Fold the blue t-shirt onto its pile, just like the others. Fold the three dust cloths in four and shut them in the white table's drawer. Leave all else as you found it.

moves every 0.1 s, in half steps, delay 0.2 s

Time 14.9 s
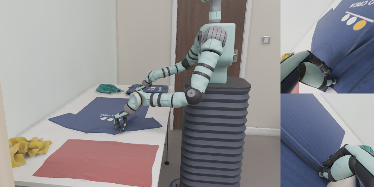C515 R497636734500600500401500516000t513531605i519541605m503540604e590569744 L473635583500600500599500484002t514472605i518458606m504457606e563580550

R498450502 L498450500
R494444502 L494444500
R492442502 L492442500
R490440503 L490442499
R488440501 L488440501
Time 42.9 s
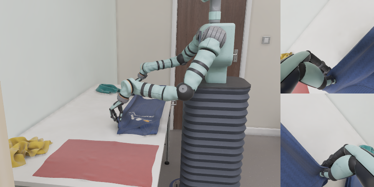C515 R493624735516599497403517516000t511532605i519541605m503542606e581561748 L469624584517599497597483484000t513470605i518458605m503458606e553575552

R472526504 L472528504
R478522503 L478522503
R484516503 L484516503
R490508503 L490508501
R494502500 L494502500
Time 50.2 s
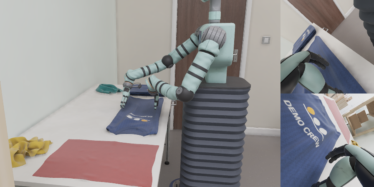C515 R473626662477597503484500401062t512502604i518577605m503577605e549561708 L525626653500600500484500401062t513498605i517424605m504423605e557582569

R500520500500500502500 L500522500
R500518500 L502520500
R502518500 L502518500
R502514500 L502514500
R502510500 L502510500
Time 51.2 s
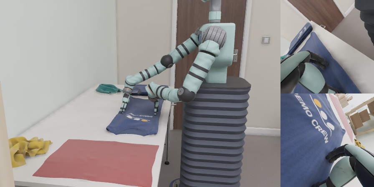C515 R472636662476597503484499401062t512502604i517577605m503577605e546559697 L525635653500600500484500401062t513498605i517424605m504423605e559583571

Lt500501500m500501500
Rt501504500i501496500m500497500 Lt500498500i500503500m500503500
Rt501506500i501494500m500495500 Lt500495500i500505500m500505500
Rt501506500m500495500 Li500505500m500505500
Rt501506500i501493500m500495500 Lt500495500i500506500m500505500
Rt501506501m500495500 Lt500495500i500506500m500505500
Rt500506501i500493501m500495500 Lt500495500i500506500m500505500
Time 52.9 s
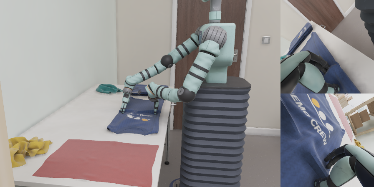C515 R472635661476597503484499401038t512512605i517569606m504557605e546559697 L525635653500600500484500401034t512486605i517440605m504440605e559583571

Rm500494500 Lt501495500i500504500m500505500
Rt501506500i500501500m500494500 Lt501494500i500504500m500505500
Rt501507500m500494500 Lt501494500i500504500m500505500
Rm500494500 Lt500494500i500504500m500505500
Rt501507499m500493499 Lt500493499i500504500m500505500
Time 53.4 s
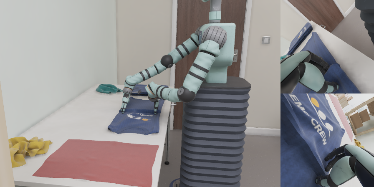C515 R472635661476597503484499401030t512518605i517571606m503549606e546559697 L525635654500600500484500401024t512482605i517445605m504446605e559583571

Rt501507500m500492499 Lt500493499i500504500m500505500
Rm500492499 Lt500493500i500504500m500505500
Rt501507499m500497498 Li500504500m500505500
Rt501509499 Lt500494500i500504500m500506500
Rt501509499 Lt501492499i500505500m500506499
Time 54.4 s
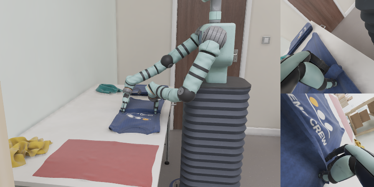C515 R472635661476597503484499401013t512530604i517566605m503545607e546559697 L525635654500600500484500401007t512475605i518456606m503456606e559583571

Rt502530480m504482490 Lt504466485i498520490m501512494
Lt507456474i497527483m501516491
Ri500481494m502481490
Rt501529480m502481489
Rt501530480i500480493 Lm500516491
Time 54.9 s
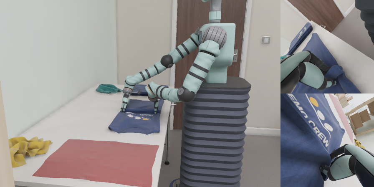C515 R472636661476597503484499401000t518540601i517557604m503543607e546559697 L525635653500600500484500401003t512473605i518458605m505457605e559583571

Lt507457474i497527483
Rt500530479
Rt500530479i500480492 Li497528483m501517490
hold
hold
Rm502482489
Lt507456473
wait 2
Rt498526481m501492494
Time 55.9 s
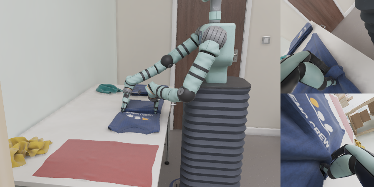C515 R472636661476597503485499401000t521543601i514557604m504537604e546559697 L525635654500600500484500401003t512473605i518458605m503457606e559583571

Rm500499500
Ri503478492m500501501
hold
R502498500 L502500498
R502494500 L502496498
R502488500 L502490500
R502480500 L502482500
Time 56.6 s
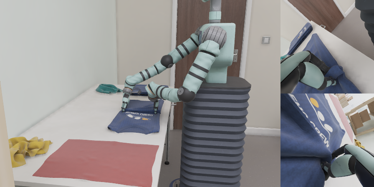C515 R472636662476597503484499401000t521546600i515559604m505525597e546559697 L525635653500600500484500401003t512473605i518458605m503458606e559583571

R504472500 L502474500
R506466500 L502466500
R504460502 L502460500
R502454502 L502456500e494496496
R502454500 L502454498
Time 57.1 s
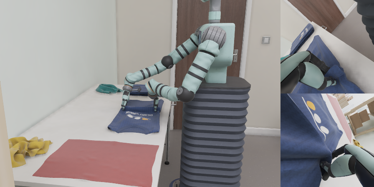C515 R472630661476597504484500401000t522546600i516559604m505526597e548561704 L525630653500600500484500401003t512473605i518458605m503458606e557582569

R502454498 L502454500
R502454500 L502454500
R502452500 L502454500
R502452500 L502454500
R502452500 L502454500
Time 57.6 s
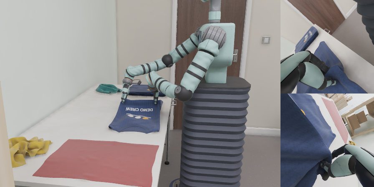C515 R472618662476597504484500401000t522546600i516559604m505526597e549559712 L525618653500600500484500401003t512473605i518458605m503458606e554580568

R502454500e491480521 L502454500
R502454500e491480519 L502454500
R502458500 L502460500
R502462500 L502464500
R502470500 L502470500
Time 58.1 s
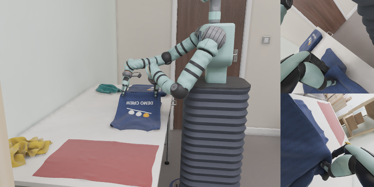C515 R473606662476597504484500401000t522546600i516559604m505526597e548555718 L525606653500600500485500401003t512473605i518458605m503458606e549577567

R502476498 L502476500e494496504
R502482498 L502482500
R502488500 L504488500
R502492500
L502496500
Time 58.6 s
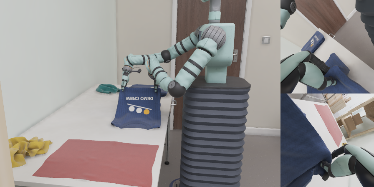C515 R472599662476597504484500401000t522546600i516559604m505526597e547552720 L525599653500600500484500401003t512473605i518458605m503458606e546575567

hold
hold
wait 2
R502494500 L502494500
R502490500 L502490500
R502484500 L502486500
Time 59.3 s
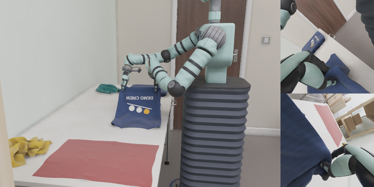C515 R472598662476597503484500401000t522546600i516559604m505526597e547552720 L525598653500600500484500401003t512473605i518458605m503458606e546575567

R500480500 L500480500
R500472500 L500472498
R500466500 L500466500
R498460500 L498460500
R498454500 L498456500
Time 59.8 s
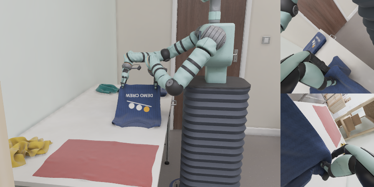C515 R472593662476597503484500401000t522546600i516559604m505526597e546550721 L525593653500600500484500401003t512473605i518458605m503458606e543573567

R498450500 L498452500
R498448500 L498450500e474476506
R498450500 L498450500e474476508
R496448500 L498448500e472472506
R496448502 L496450500
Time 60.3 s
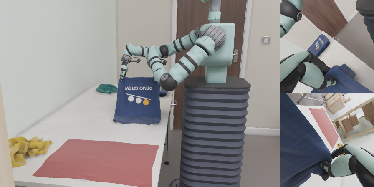C515 R471581662476597504484500401000t522547600i516559604m505526597e543545723 L523581654500600500484500401003t512473605i518458605m503458606e536567567

R496448500 L496450500500500504500
R496450500 L496450500500500506500
R496450500 L498450500502500506500
R496450500500500502500 L496450500502500508500
R496450500 L496448500500500508500e481472509
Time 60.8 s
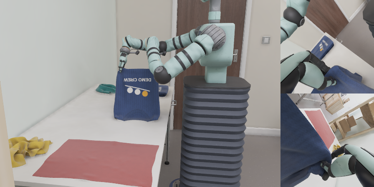C515 R469567662476597504484500401000t522547600i516559604m505526597e540537724 L522567654497600501484500401003t512473605i518458605m503458606e529558568

R494448500 L496448502500500508500e481472511
R494448502 L496450502502502508500
R496450502 L496452500502500508500
R496452500 L496454500500500508500
R496458498500500502500 L498458500500500508500
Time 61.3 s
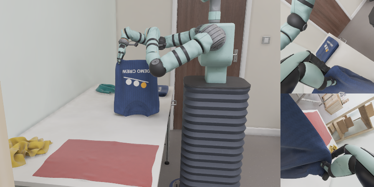C515 R467554663475597503484500401000t522547599i516559604m505526597e538530723 L519554654489599502484501401003t512473605i518458605m503458606e523550569

R498464500 L498464500500500506500
R500470500 L500472500500500504500
R498476500 L500478500
R500484500 L500482500500500502500
R502490500 L502488500500500502500
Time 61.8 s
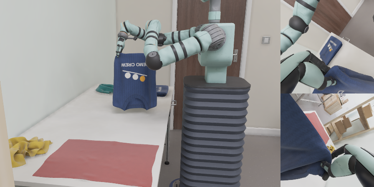C515 R465545663475597503484499401000t522547599i516559604m505526597e536523723 L518545655484599503484500401003t512473605i518458605m503458606e518541570

R502492500
hold
hold
hold
hold
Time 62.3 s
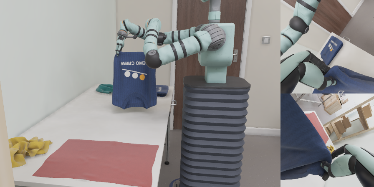C515 R465543663475597503484499401000t522547599i516559604m505526597e536522722 L518543655483599503484500401003t512473605i518458605m503458606e518539570

hold
hold
hold
hold
hold
hold
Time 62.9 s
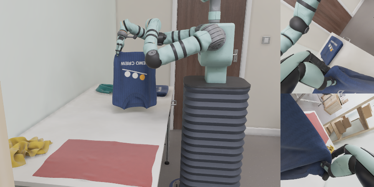C515 R465543663475597503484499401000t522547599i516559604m505526597e536522722 L518543655483599503484500401003t512473605i518458605m503458606e518539570

hold
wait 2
R504496500500502500500 L502496498500500502500
R502496502500504500500 L500494496
R502494504500506500500 L498494494500502502500
R502494506498508500500 L498494494500504502500
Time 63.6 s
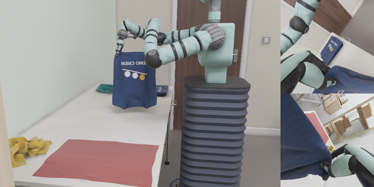C515 R465543663475597504484499401000t522547599i516559604m505526597e536522722 L518543655483598503484500401003t512473605i518458605m503458606e518539570

R501492510496510500500 L496492492500506502500e502504500
R501490512496512500500 L493490488498506504500e502504498
R501490514496516500500 L491490487498506504500e500498494
R501488518496518502500 L489490485498508504500
R501488520496520502500 L489488483498510506500
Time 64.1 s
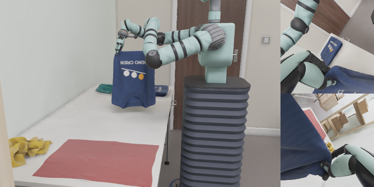C515 R465542665475597504476497403000t522547599i516559604m505526597e537522725 L516542652481598503480499402003t512473605i518458605m503458606e518539569

R501488520494522500500 L487488483498510506500
R501488520494522500500 L485488483498510506500
R501488518494520500500 L483490483498510506500
R503490518494522500500 L483490483498510506500
R503492518494522500500 L483492483498510506500
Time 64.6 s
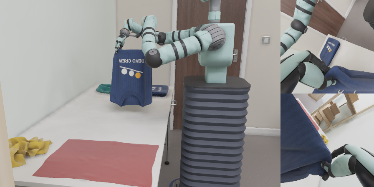C515 R464540671474597504458492410000t522547600i516559604m505526597e540522731 L511540648477597504471497404003t513473605i518458605m503458606e518538566

R505492518494522500500 L483494483496510506500
R505494518494522500500 L481494485496510506500
R505496518494522502500 L481494485496512506500
R507496516494522502500 L481496485496512506500
R509496515494522500500 L479496487498510506500
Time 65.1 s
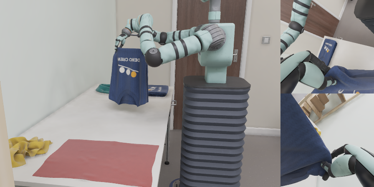C515 R464538676475597504440487421000t521547599i516560604m505525597e543522736 L505538644472596505462493408003t513473605i518458605m503458606e518536564

R509498515496522500500 L479496487498510506500
R509496513496522500500 L479498487496510506500
R509496511494522500500 L477498487496510506500e500502506
R509496513494520500500 L477496487496512506500
R511496513494520500500 L477496489496512506500
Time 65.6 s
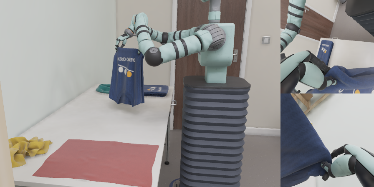C515 R466538680474597504425483437000t520547600i516560604m505526597e546522740 L499538640468595505453489412003t513473605i518458605m503458606e517535563

R511498511494522500500 L477496491496510508500
R511496509494522500500 L475496491496510508500
R511496509494522500500 L475498491496510506500
R513496509494522502500 L475498491496510506500
R512496507496522502500 L475496491496510506500
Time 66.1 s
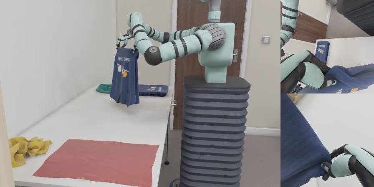C515 R468538684475597504413479455000t520547600i516561604m505526597e549522744 L491538638463593506444483419003t513473605i518458605m503458606e517534564

R512498505496522500500 L476496493496510506500
R514498505494522500500 L478496495494510506500
R516496505494522500500 L478498495494510508500
R516496505494522500500 L478496495496510508500
R516496503494522500500 L478496495496510506500
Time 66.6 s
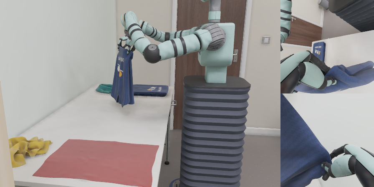C515 R471538686474596504406476475000t519547599i517561605m505526597e550522745 L484538636459591506437477425002t514473605i518458605m503458606e516531566

R518496501494522500500 L476496495496510506500e495496520
R518496501496522500500 L478496497496510508500
R516498501496520500500i500475491 L480498499496510508500
R516496499496518500500 L480496499496508506500
R514496499496516500500 L484496499496506504500
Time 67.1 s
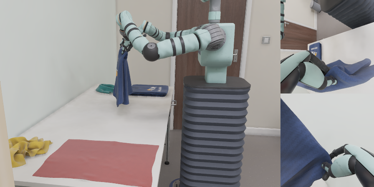C515 R475538687474597504403474497000t518547599i517561605m505526597e550522745 L476538635455589508432471433003t514473605i518458605m503458606e515530570

R512496499496514500500 L488496499496506504500
R510496499498512500500 L492496498498504504500
R508496500498508500500t501522483 L494496498498504504500
R508498500498506500500 L496498496
L498498498m502517490
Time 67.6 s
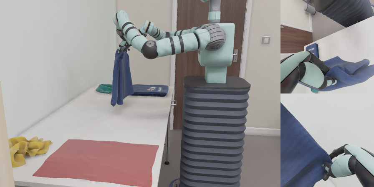C515 R478538688474597504404474512000t517548599i516561605m505526597e549521745 L471538636452587508428466439002t514473605i517458605m503458606e514528573

L500496498500500502500
Li497528482
L504496498
Lt505455473
hold
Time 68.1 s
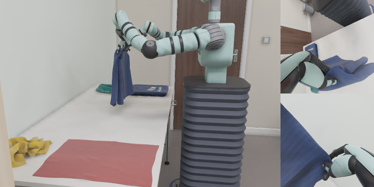C515 R478538688474597504405474515000t517548599i516561605m505526597e549521745 L470538635451587508428465440002t514473605i518458605m503458606e514528574

hold
Lm502517489
R504496500
hold
hold
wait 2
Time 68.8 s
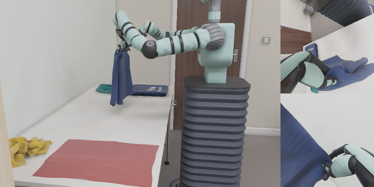C515 R478538688474597504405474515000t517548599i516561605m505526597e549521745 L470538635451587508428465440002t514473605i518458605m503458607e514528573

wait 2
B500499500
B500495500
B500488500
B500480500
B499473500
B499466500
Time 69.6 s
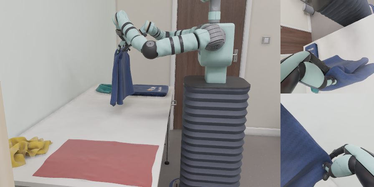C515 R479538689475597505405474515000t517548599i516561605m505526597e550521747 L470538636451587508428465440002t514473605i518458605m503458607e514528576

B500459500
B500452500
B499447500
B499443500
B499439500
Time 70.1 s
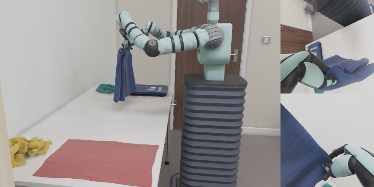C515 R482538710474597504405474515000t517548599i516561605m505526597e553521767 L474538658451587508428465440002t514473605i518458605m503458607e518528596

L504496502 B499435500
B499433500
B499431500
B499430500
B499430500
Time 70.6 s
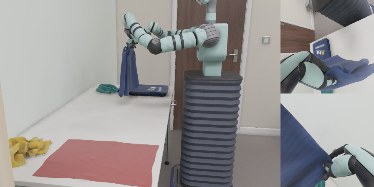C515 R488538744474597504405474515000t517548599i516561605m505526597e559521801 L480538692451587508428465440002t514473605i518458605m503458607e523528630

B499431499
B499433499
B499436500
B499439500
B499443500
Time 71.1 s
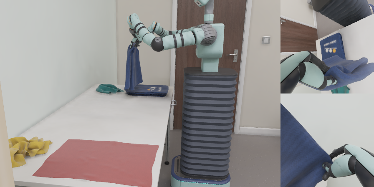C515 R494538783474597504405474515000t517548599i516561605m505526597e565521840 L486538731451587508428465440002t514473605i518458605m503458607e530528668

B499448500
B499454500
B499460500
B500467500
B500474500
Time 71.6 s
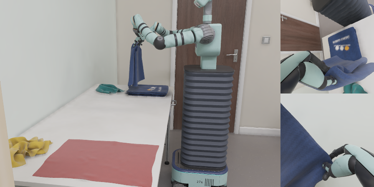C515 R500538814474597504405474515000t517548599i516561605m505526597e570521869 L491538761451587508428464440002t514473605i518458605m503458607e535528698

B500481500
B500488500
hold
hold
hold
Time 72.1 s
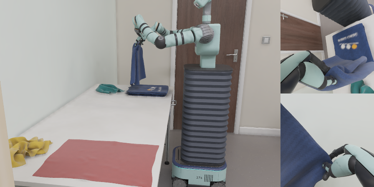C515 R502539826474597504405474515000t517548599i516561605m505526597e572521882 L493538774451587508428464440002t514473605i518458605m503458607e537528711

hold
hold
hold
hold
hold
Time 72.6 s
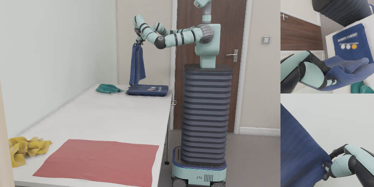C515 R501538825474597504405474515000t517548599i516561605m505526597e573521883 L493538773451587508428465440002t514473605i518458605m503458607e537528712

hold
hold
hold
hold
hold
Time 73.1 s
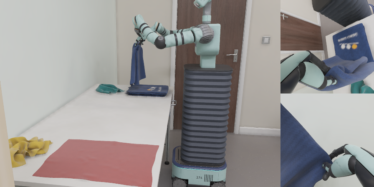C515 R502538826474597504405474515000t517548599i516561605m505526597e573521883 L493538774451587508428465440002t514473605i518458605m503458607e537528712

hold
hold
hold
hold
hold
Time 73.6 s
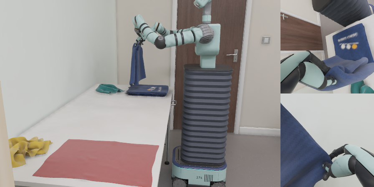C515 R502538826474597504405474515000t517548599i516561605m505526597e573521883 L493538774451587508428465440002t514473605i518458605m503458607e537528712

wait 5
R500496500 L500496498
R496496500 L496498500
R490496501 L492498500
R484498503 L486498501500498502500
R478498503 L478498503
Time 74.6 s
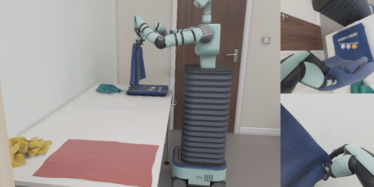C515 R501538826475597504405474515000t517548599i516561605m505526597e572521883 L492538774451587508428465440002t514473605i518458605m503458607e537527712

R472498504 L472496504
R466498506 L466496502502498502500
R460498506 L460498504502498504500
R456498507 L456498505502498504500
R456500507 L456500505502496504500
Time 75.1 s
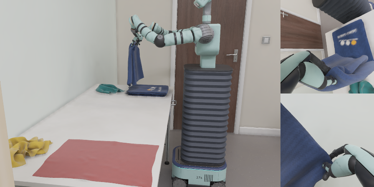C515 R493539827475597504404475515000t517548599i516561605m505526597e570522880 L485539775450586508429465439002t514473605i518458605m503458607e536525717

R456504507 L458504505
R458510507 L460508504500498506500
R462518506 L464518504500496506500
R470526504 L470526502
R484534501 L484534501502498504500
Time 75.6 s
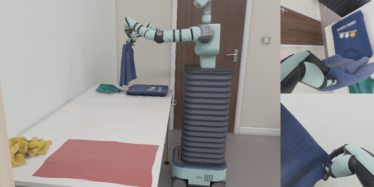C515 R480541829475597504404475515000t517548599i516561605m505526597e566523874 L472541777448585508431464437002t514473605i518458605m503458607e536518727

R498538500 L500538498500500504500
R516536497 L518538495498502502500
R532532494 L532534492498504500500
R540530494 L539530490498506500500
R540528494 L541528489496506500500
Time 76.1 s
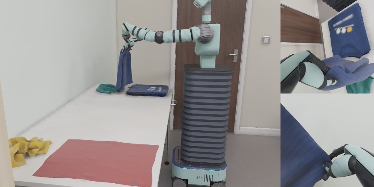C515 R477551830475597504405474515000t517548599i516561605m505526597e566528873 L468551777447584508432463437002t514473605i518458605m503458607e537521729

R540528494 L542530491496504498500
R538528494500500502500 L540530492498504498500
R538530494 L538530492498504498500
R538530494500500502500e519518513 L538530492496504498500
R538530494500500502500e519518513 L538530492498506498500
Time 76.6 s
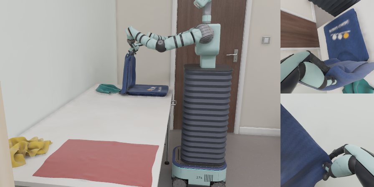C515 R487560828473596504405473515000t517548599i516561605m505526597e572535877 L479560776447585508429461442002t514473605i518458605m503458606e539535721

R538530494500502502500e519522509 L540530492498506498500
R538530494500502502500e518524507 L540532492496504498500
R538530494500500502500e521524509 L538530492496504498500
R538530494500500502500e520524507 L538530492498506498500
R538530494500500502500e520524507 L538530492498506500500
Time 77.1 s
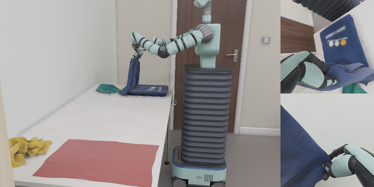C515 R497569826471596504406471515000t517548599i516561605m505526597e577541880 L488569774448585508426460446002t514473605i518458605m503458606e543545715

R538530494500500502500e520522505 L538530494498504500500
R538530494500500502500e520524505 L538532494498504498500
R538530494502500502500e520524503 L538530492496504498500
R538530494502500502500e520524503 L538530492496504498500
R538530492500500502500e522522503 L536528492498506498500
